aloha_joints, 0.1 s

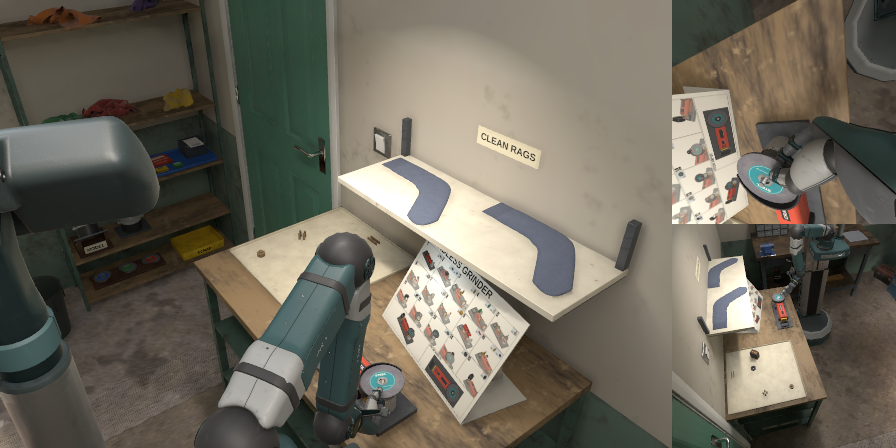R joints 61 66 129 -66 170, 277 -413 96, 57 -82 -6, -14 -3 -99, 2, tips 16 38 124, 21 55 125, 6 54 125. Torso joints 825. Base. Camera -430 146 1139, 71 -46 -54, -55 -83 -2
[1.067, 1.158, 2.260, -1.152, 2.966, 0.02, 0.016, 0.038, 0.124, 0.021, 0.055, 0.125, 0.006, 0.054, 0.125, 0.825, 0.000, 0.000, 0.000]

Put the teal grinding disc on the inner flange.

[1.068, 1.159, 2.260, -1.152, 2.966, 0.15, 0.015, 0.032, 0.124, 0.021, 0.062, 0.125, 0.005, 0.061, 0.125, 0.825, 0.000, 0.000, 0.000]
